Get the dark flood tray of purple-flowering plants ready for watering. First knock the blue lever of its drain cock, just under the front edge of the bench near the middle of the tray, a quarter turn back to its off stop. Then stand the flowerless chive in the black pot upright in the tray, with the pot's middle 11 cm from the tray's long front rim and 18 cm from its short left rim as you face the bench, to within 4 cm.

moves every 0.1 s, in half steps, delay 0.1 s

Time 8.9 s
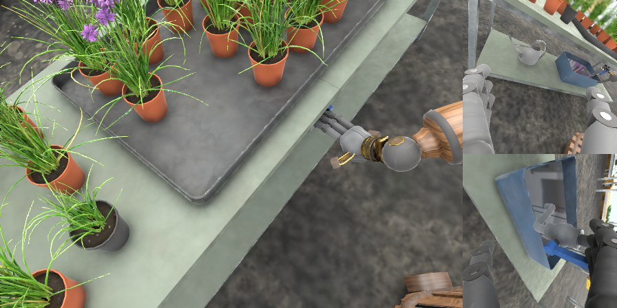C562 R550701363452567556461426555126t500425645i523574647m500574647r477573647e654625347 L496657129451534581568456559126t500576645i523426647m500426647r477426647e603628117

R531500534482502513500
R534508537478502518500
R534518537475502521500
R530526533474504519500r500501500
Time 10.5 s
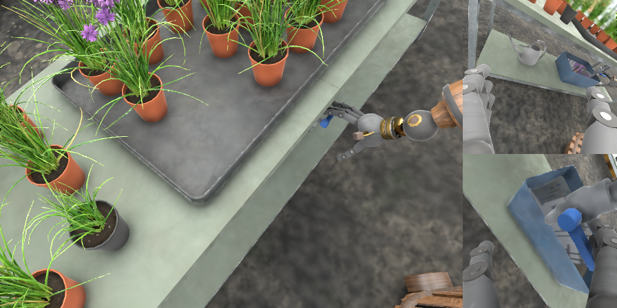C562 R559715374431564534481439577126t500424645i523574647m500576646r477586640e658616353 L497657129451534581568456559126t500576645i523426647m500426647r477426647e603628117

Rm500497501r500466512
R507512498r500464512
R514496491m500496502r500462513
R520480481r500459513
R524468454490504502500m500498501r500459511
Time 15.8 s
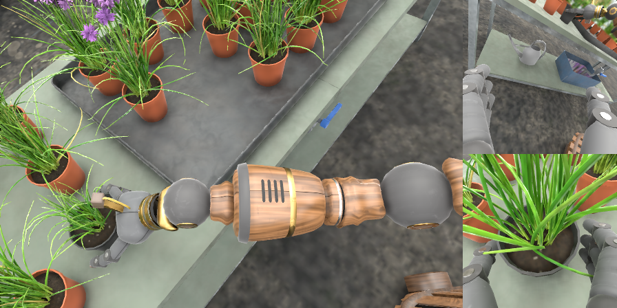C562 R422649289416554501501500600110t500434645i523563647m500561647r477562647e556619290 L496657129451534581568456559126t500576645i523426647m500426647r477426647e603628117

Rt500512500i500490500m500489500r500489500
Rt500509500i500489500m500489500r500489500
Rt500506500i500489500m500489500r500489500
Rt500506500i500489500m500489500r500489500
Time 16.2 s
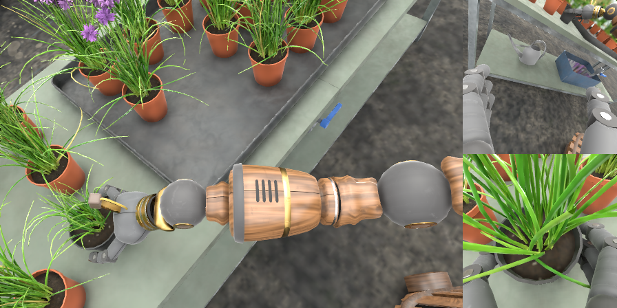C562 R421649289416554501501500600085t500445645i523549647m500548647r477548647e556618290 L496657129451534581568456559126t500576645i523426647m500426647r477426647e603628117

Rt500507500i500489500m500501500r500490500
Rt500499500i500501500m500499500r500501500
Rt500505501i500499500m500496500r500501500
Rt500511501i500497500m500493500r500498500
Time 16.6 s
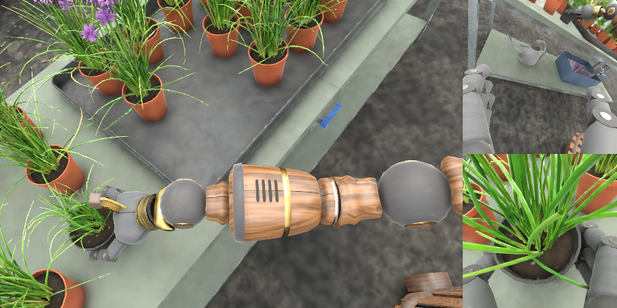C562 R421649290416554501501500600084t500445645i523546647m500547647r477544647e556618290 L496657129451534581568456559126t500576645i523426647m500426647r477426647e603628117

Rr500496500
R500496500t500515499i500490499m500489499r500491499
R500482500m500488499r500491499
R500462500i500490499
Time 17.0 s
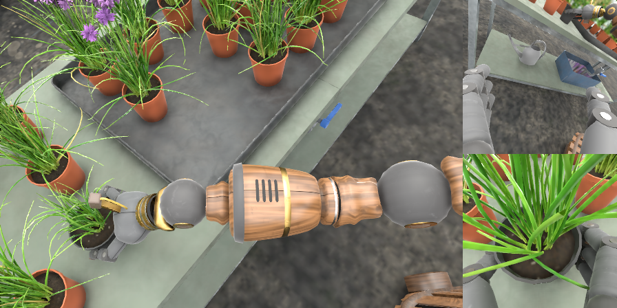C562 R421648289416555501501500600080t500447645i523545647m500545647r477543647e556618290 L496657129451534581568456559126t500576645i523426647m500426647r477426647e603628117

R501438501t500515500
R506428505t500515500i500492500r500493500
R509432508
R509446508
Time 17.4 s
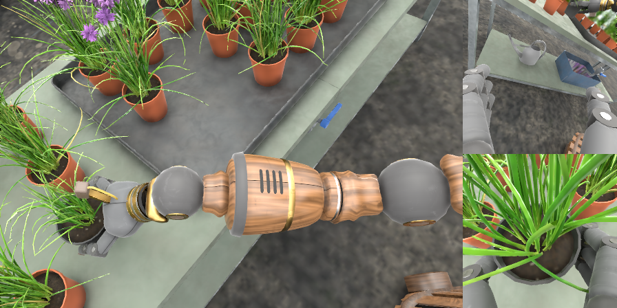C562 R422635290416555501501500600080t500447645i523545646m500545646r477542647e556618291 L496657129451534581568456559126t500576645i523426647m500426647r477426647e603628117

R504470504
R501488501
hold
hold
hold
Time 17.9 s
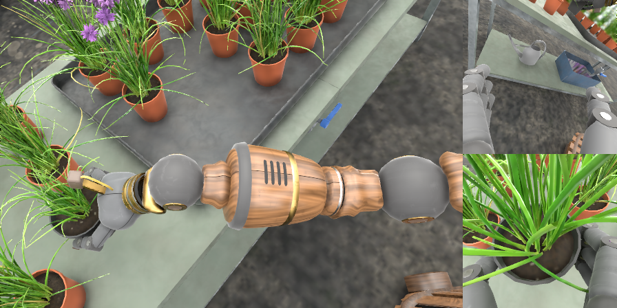C562 R423631291416555501501500600080t500447645i523545647m500545646r477542647e555618292 L496657129451534581568456559126t500576645i523426647m500426647r477426647e603628117

hold
R501496499
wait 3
R515496516500504500500
R531496534500510500500
R544496552500514500500
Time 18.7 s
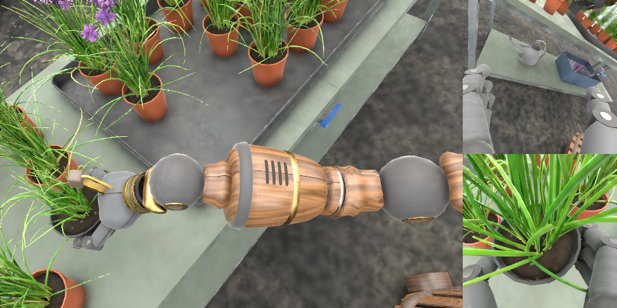C562 R425631294416555503503500600080t500447645i523545647m500545646r477542647e558621293 L496658129451534581568456559126t500576645i523426647m500426647r477426647e603628117

R553496563500518500500
R561498570500520500500
R562498574500522500500
R564498575500522500500
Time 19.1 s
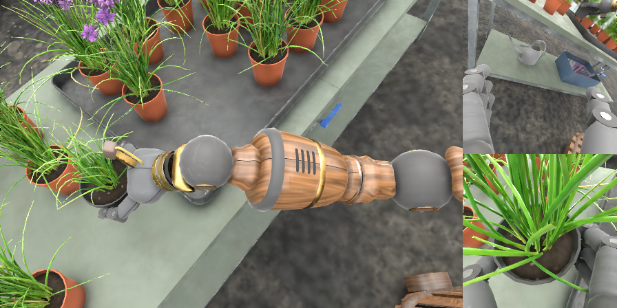C562 R437631308418555515517500598080t500447645i523545647m500545646r477542647e567629302 L496657129451534581568456559126t500576645i523426647m500426647r477426647e603628117

R564498575500522500500
R564498575500522500500
R562496577500522500500
R562498577500522500500
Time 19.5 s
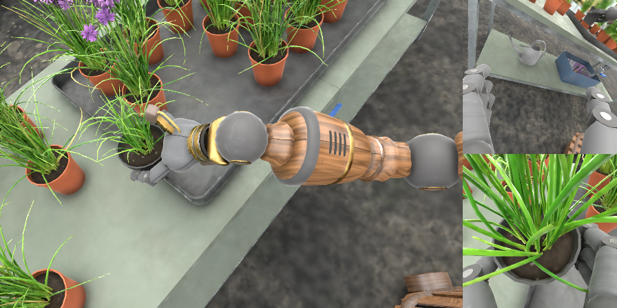C562 R451631325421555528534500594080t500447645i523545647m500545646r477542647e577633314 L496657129451534581568456559126t500576645i523426647m500426647r477426647e603628117

R564498575500522500500
R562498574500522500500
R561500573501520499500
R553508563501518499500
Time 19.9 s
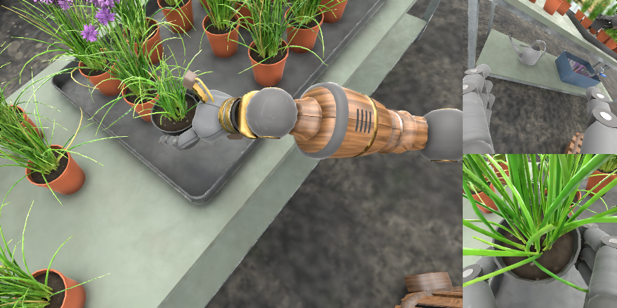C562 R465631342427555541549501587080t500447645i523545647m500545646r477542647e588633328 L496657129451534581568456559126t500576645i523426647m500426647r477426647e603628117

R544516552501516501500
R534528540500512500500
R525538529500508500500
R515544516500506500500
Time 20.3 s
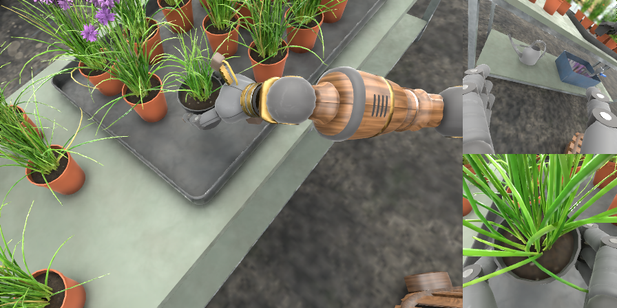C562 R474636353431554548558500582080t500447645i523545647m500545646r477542647e596633335 L496657129451534581568456559126t500576645i523426647m500426647r477426647e603628117

R507544507
R503532500
R501522499
R500516500
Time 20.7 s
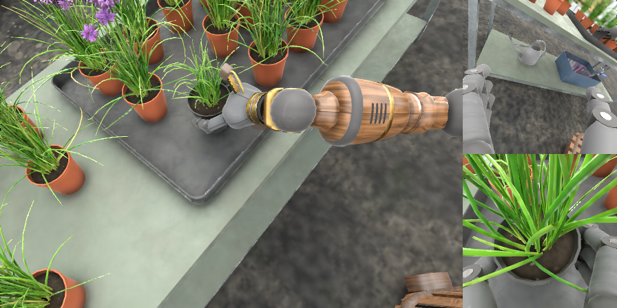C562 R475645355432555550559500581080t500447645i523545647m500545646r477542647e598635333 L496657129451534581568456559126t500576645i523426647m500426647r477426647e603628117

R501514501
R503508500
hold
hold
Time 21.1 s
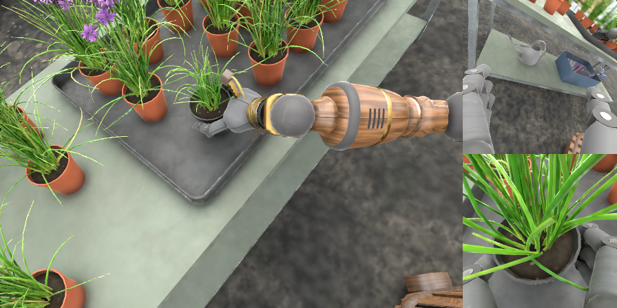C562 R475648355432554550559500581080t500447645i523545647m500545646r477542647e599635333 L496657129451534581568456559126t500576645i523426647m500426647r477426647e603628117

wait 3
R500500500t500508500i500496500m500495500r500497500
Rt500499500i500499500m500500501r500500501
Rt500498500i500502500m500502500r500502500
Rt500498500i500503500m500503500r500503500
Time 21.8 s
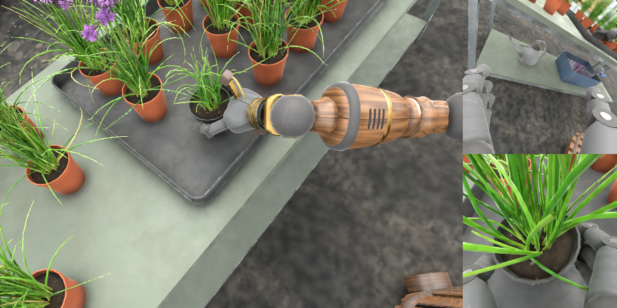C562 R475648355432554549559500581085t500444645i523546647m500547647r477544647e598635333 L496657129451534581568456559126t500576645i523426647m500426647r477426647e603628117

Rt500497500i500504500m500504500r500504500
Rt500494500i500508500m500508500r500511500
Rt500496500
Rt500501500
hold
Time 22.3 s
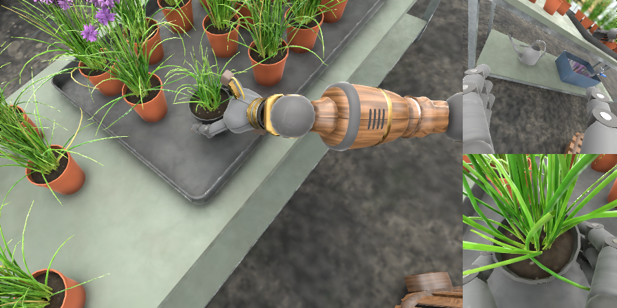C562 R475648355432554549559500581095t500441645i523553647m500554647r477554647e598635333 L496657129451534581568456559126t500576645i523426647m500426647r477426647e603628117

hold
R504496498t500495500i500508500m500507500r500507500
R510490493t500485500i500516500m500515500r500514500
R519484485t500484501i500515501m500515501r500515501
R529478480m500510500r500510500
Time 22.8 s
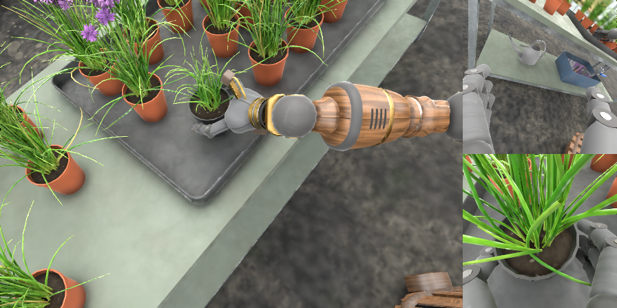C562 R477647354432554549559500581111t500435645i523564647m500564647r477564647e600636334 L496657129451534581568456559126t500576645i523426647m500426647r477426647e603628117

R537468475i500507499m500507499r500507499
R545462466t500496499i500504499
R549458461
R552456461
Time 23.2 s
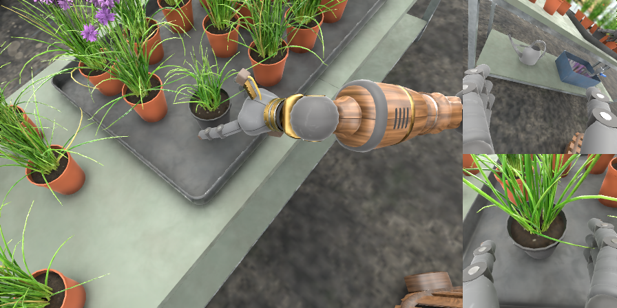C562 R486640347432554549559500581126t500426646i523573647m500573647r477573647e606635336 L496657129451534581568456559126t500576645i523426647m500426647r477426647e603628117

R555456461
R555456461
R550460464
R540466469
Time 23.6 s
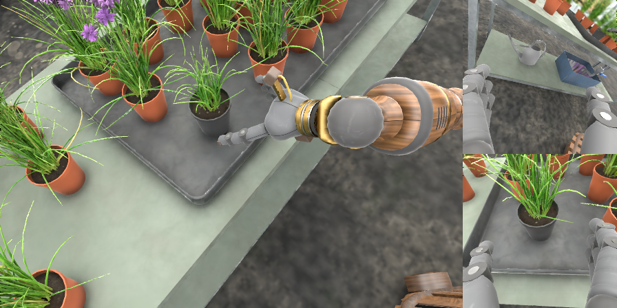C562 R498630338432554549559500581126t500424645i523574646m500574646r477573647e610635339 L496657129451534581568456559126t500576645i523426647m500426647r477426647e603628117

R533474476
R523480484
R515488490
R507494495
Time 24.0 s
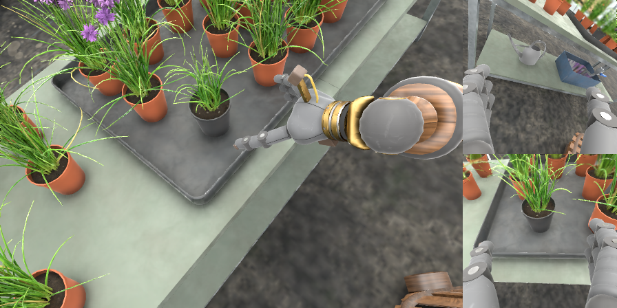C562 R505625334432554549559500581126t500424645i523574646m500574646r477573647e611635338 L496657129451534581568456559126t500576645i523426647m500426647r477426647e603628117

hold
hold
hold
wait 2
R499500499
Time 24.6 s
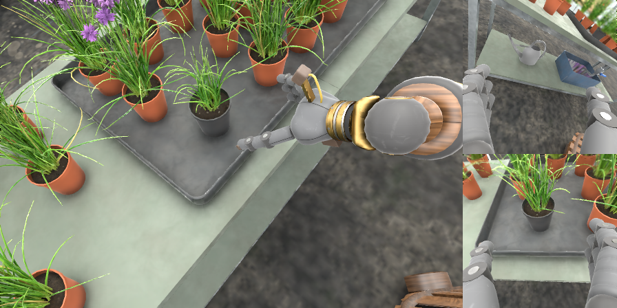C562 R505624333432554550559500581126t500424645i523574646m500574646r477573647e611635339 L496657129451534581568456559126t500576645i523426647m500426647r477426647e603628117

hold
R500500500
hold
hold
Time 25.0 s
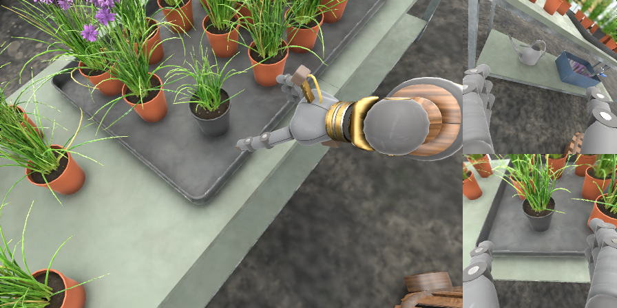C562 R505625333432554549559500581126t500424645i523574646m500574646r477573647e611636338 L496657129451534581568456559126t500576645i523426647m500426647r477426647e603628117

hold
hold
hold
hold
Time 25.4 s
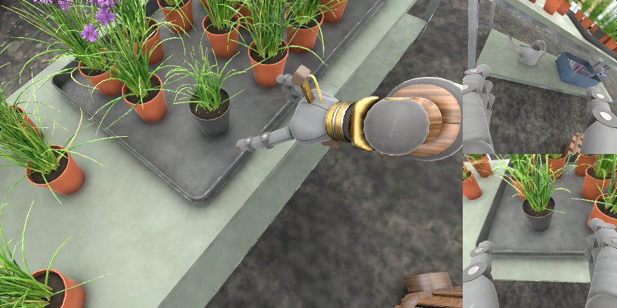C562 R505625333432554550559500581126t500424645i523574646m500574646r477573647e611636338 L496657129451534581568456559126t500576645i523426647m500426647r477426647e603628117

hold
hold
hold
hold
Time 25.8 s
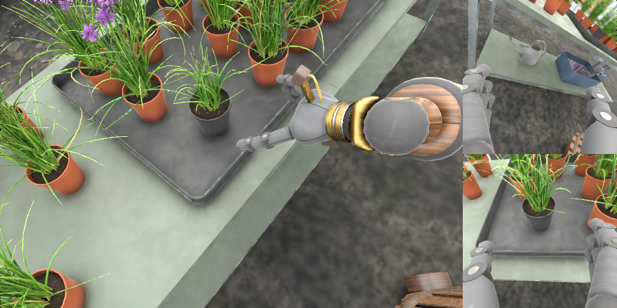C562 R505625333432554550559500581126t500424645i523574646m500574646r477573647e611636338 L496657129451534581568456559126t500576645i523426647m500426647r477426647e603628117

done
